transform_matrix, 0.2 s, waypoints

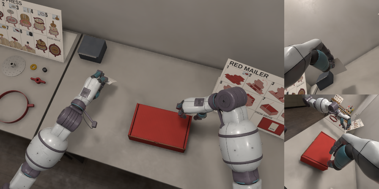R 750 -149 999, 0 1 -100, -8 100 1, 28, tips 22 34 153, 30 82 155, 6 82 154. L 786 279 975, 72 -5 -69, -69 6 -72, 0, tips 22 -49 152, 30 -65 154, 6 -67 154. Base. Camera 325 -127 2194, 35 16 -92, 35 -94 -3
right matrix: -0.996 -0.084 -0.002 0.750 -0.084 0.996 0.006 -0.149 0.002 0.007 -1.000 0.999; gripper: 0.028; thumb: 0.022 0.034 0.153; index: 0.030 0.082 0.155; middle: 0.006 0.082 0.154
left matrix: -0.080 -0.689 0.720 0.786 -0.997 0.064 -0.050 0.279 -0.012 -0.722 -0.692 0.975; gripper: 0.000; thumb: 0.022 -0.049 0.152; index: 0.030 -0.065 0.154; middle: 0.006 -0.067 0.154
base: 0.000 0.000 0.000

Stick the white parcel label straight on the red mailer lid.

right matrix: -0.996 -0.084 -0.002 0.750 -0.084 0.996 0.007 -0.149 0.001 0.007 -1.000 0.998; thumb: 0.021 0.034 0.153; index: 0.030 0.083 0.154
left matrix: -0.104 -0.721 0.685 0.768 -0.995 0.077 -0.070 0.227 -0.002 -0.689 -0.725 0.982; thumb: 0.023 -0.055 0.150; index: 0.029 -0.059 0.152; middle: 0.006 -0.065 0.152
